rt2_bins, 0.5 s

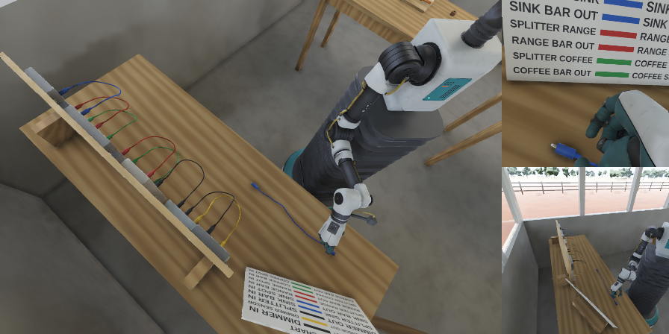R 511 -301 58, 30 32 -90, 72 -69 0, 13, tips 17 27 106, 17 66 107, 7 43 74, -10 40 66, -21 39 59. Base. Camera 555 -740 1009, -37 12 -92, 6 99 11

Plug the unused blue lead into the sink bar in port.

0 136 131 114 128 128 128 222 128 128 128 128 128 128 128 128 128 128 128 128 128 128 128 128 128 128
